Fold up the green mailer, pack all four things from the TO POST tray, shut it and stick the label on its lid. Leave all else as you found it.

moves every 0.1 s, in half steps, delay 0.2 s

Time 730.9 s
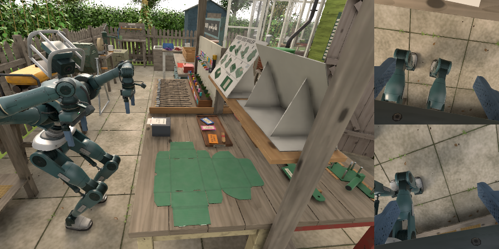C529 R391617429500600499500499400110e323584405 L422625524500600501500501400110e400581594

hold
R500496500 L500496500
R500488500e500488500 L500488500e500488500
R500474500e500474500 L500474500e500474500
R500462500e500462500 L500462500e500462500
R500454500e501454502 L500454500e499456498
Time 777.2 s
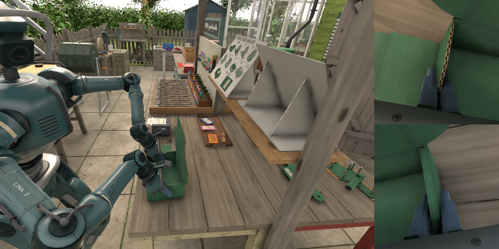C529 R491654391556582512518502402012e440601313 L483658447555583511518501402002e432578504

R506516498498500501495
hold
R506516498499500503500
hold
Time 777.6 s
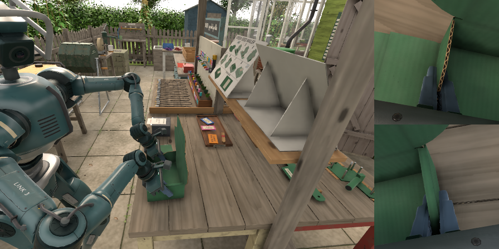C529 R491654390556582510517500402009e440601314 L483658447555583511518501402002e432578504

hold
R506528498
R506542498
R506554498
R505564497
R503560498
R502554496499500506510 L502518499497504499531
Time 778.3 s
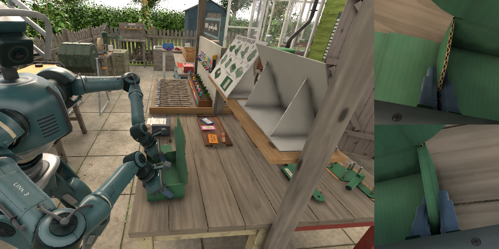C529 R492655390557582510517500402010e440601314 L483658447555583511518501402002e432578503

R503554498499500503503 L499502498
R502554496 L494478499498504501500
R505554497e491520501 L484442499496502512500e492452513
R507552495498500497487e493518505 L478416500495500525478
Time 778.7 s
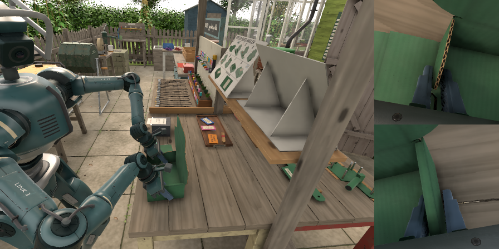C529 R491657391554583511518501402014e440602314 L482658446554583510517501401017e431578504

R507538495 L478416510495498535500
R505526497 L482430527496498537500
R506522498 L488466554494500533500
L491504579495500528500
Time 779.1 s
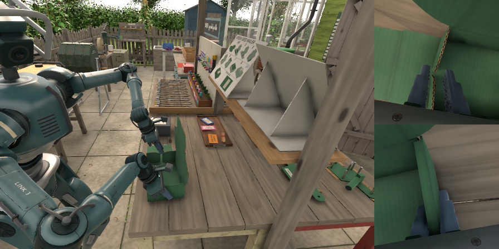C529 R491657390553584510518500402009e440601314 L477641448538592507518500402016e429567508

L493534592495500525500
L493548592497500524500
R508522497501502494500 L492552591497500521500
L492554591497500521500
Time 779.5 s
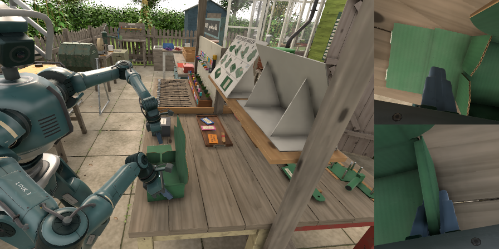C529 R491657390553584510518500402009e440601314 L473644466517598503518500402000e418567519

L491556593497500521500
L494550587497500521500
L496532554
hold
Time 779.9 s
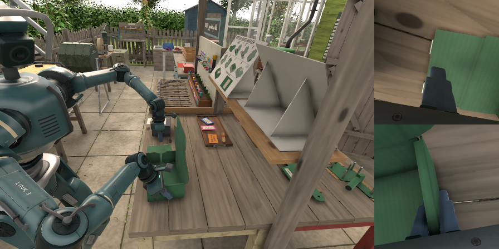C529 R491657390553584510518500402009e440601314 L471655485502600500518500402000e413573525

L503502501500500500500
hold
hold
L494526499501498502500
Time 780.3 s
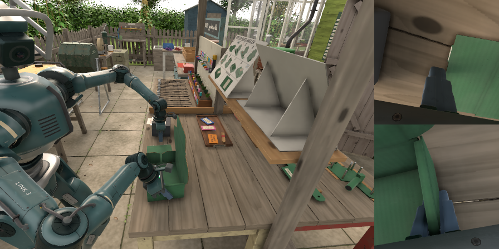C529 R491657390553584510518500402009e440601314 L470656488500600500518500402000e412573525

L488546496e505510497
L491538487500498500500
L503514479
L505502479
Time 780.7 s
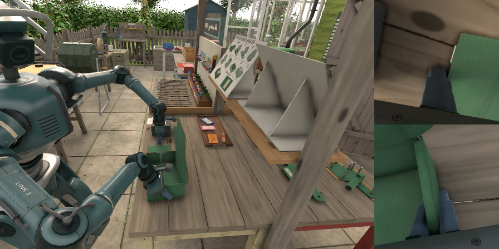C529 R491657390553584510518500402009e440601314 L468661487500600501519501402000e413575525

L504492485496500501500
L504476488482500498500
L506458484468500495500
L507442471461500493500
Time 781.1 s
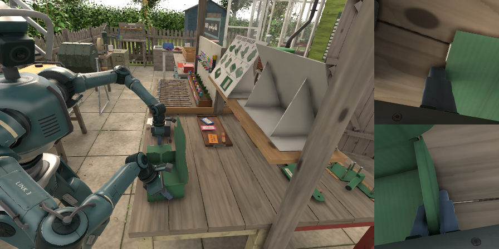C529 R491657390553584510518500402009e440601314 L469659485501600497519497402000e412574525

L511434456461500493500
L513446438459500494500
L514470432459500494500
L512520446463498489500
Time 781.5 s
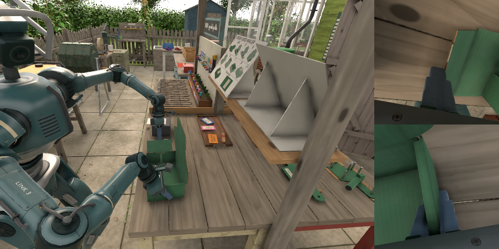C529 R491657390553584510518500402009e440601314 L470648480506596474519473405000e406574530

L510558464466494482500
L506570477469490480500e472544512
L505558487471488476500e470534513
L502536496476486475500e462526516
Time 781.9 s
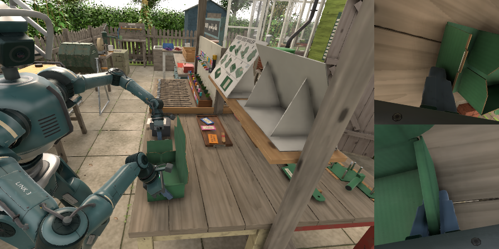C529 R491657390553584510518500402009e440601314 L472654470516586451517449416000e403579531

L501512502480482475514e455518519
L504472502492480474500e451494521
L502444496500478476526e462470519
L506440481503482479500e484460511
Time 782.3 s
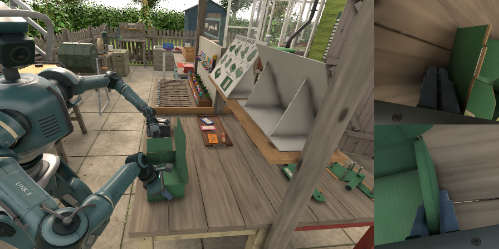C529 R491657390553584510518500402009e440601314 L472659469537573442515434426007e395585534

L507452468500486483500e499474503
L507462464501488487516e497500502
L508472456503486486500e502530496
L511480449503484483500e508552490
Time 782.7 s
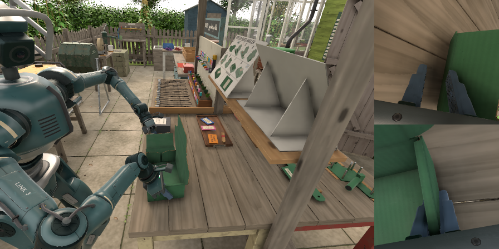C529 R491657390553584511518501402009e440601314 L473647465554567449514433427033e391579537

L514486442501486484508
L515494444
L515500444
L513504445504500502500
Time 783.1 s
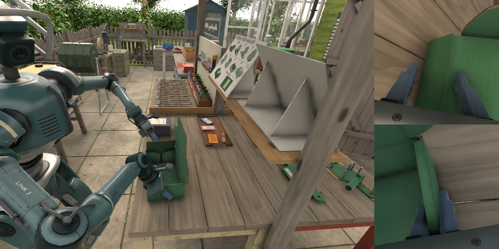C529 R491657391553584510519500402009e440601314 L475643454565562456514433427052e392588535

L512506450512500504500
L510510464525500505500
L505516482533500506497
L504520492537500508500
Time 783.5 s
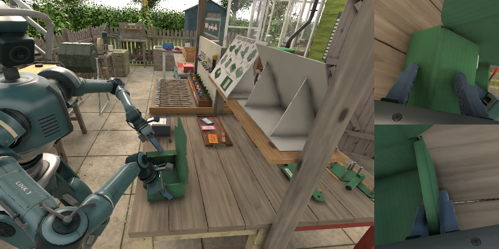C529 R491657391553584510518500402009e440601314 L477643444565565460515438423052e402593529

L503522498540500509500e554486463
L505526497540500509500e555488457
L507528500540500509500e552492455
L510532500537500508500e548496453
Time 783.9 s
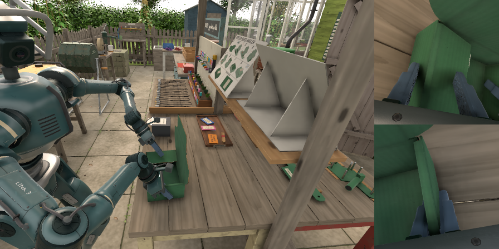C529 R491657391553584510518500402009e440601314 L477645442562576479518461410049e413591522

L511536505537500508494
L513536508539500507500
L516534509533500506490
L517528510518500505492
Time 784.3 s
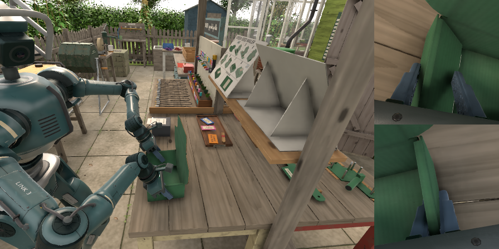C529 R491657391553584510518500402009e440601314 L479651442557582502520488403043e423590512

L514518510504502502490
L509510516500500500486
L504500519500500500476
L501494519
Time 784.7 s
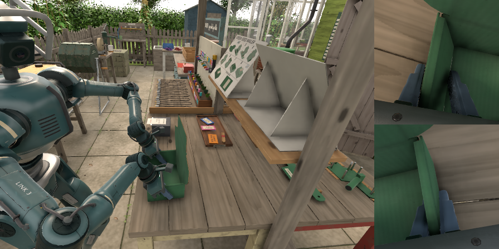C529 R491657390553584510518500402009e441601314 L481655444555583511519500402029e428591506

L501494519501500502490
L502496511503500501493
L505502507
R504522492 L505512507502498499500
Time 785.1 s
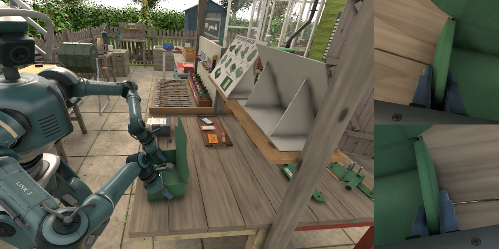C529 R491657391553584511518501402009e441601315 L480654447555583510519499402013e426590509

L503514505500498500503
L502514506
L502510503500500500487
hold
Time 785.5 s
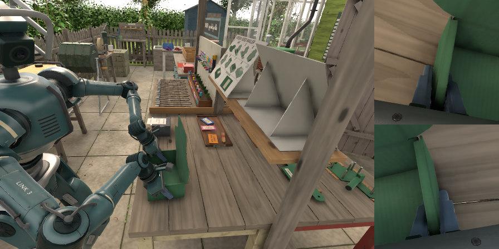C529 R491657391553584510518500402009e441601315 L481656447555583511520500402014e426590509

L502502503
hold
hold
hold
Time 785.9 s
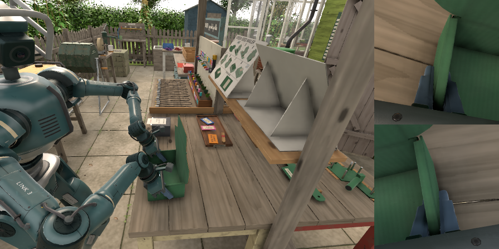C529 R491657391553584510518501402009e441601315 L481656447555583511520500402009e426591509

hold
L502514503
L502528503
L502540503
